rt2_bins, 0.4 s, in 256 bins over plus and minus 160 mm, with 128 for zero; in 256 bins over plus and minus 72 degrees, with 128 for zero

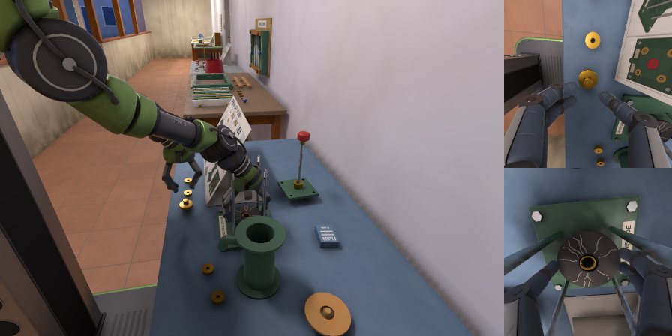R 485 6 777, 0 0 -100, -100 2 0, 87, tips 0 -52 146, 12 52 147, -12 52 147. L 308 129 814, 0 0 -100, 100 -2 0, 32, tips 0 25 146, 12 -24 147, -12 -24 147. Base. Camera 378 -580 1259, 18 86 -49, 98 -20 1

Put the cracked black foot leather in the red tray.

0 129 128 135 128 128 128 115 128 138 127 128 121 127 128 121 127 128 128 128 128 128 128 188 128 128 128 128 128 128 128 128 128 128 128 128
